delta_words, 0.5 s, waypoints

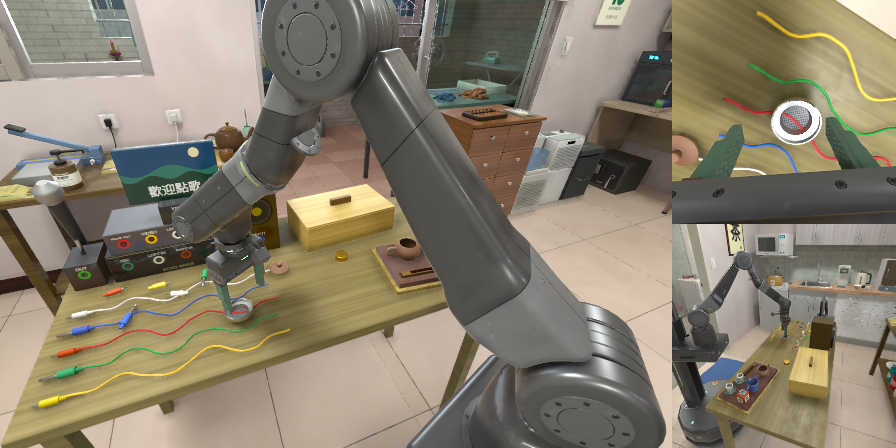R -193 506 511, 1 100 0, -58 1 -81, 81. Base. Camera 574, 1 54 84, 100 -1 0

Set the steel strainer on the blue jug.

R left 19 down 14 near 5 ccw 1 B500500500
